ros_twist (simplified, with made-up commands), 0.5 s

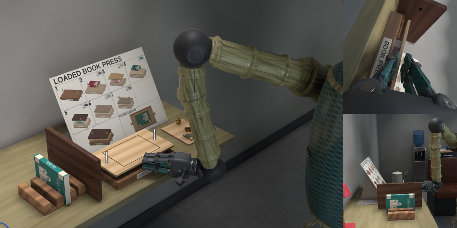R 691 -229 59, 99 -16 0, 0 0 100, 16. Camera 629 1368 1139, -1 -87 -49, -100 -1 3

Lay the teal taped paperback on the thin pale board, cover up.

twist: {linear: {x: -0.027, y: 0.028, z: 0.001}, angular: {x: -0.02, y: 0.02, z: 0.00}}
gripper: {position: 0.016}
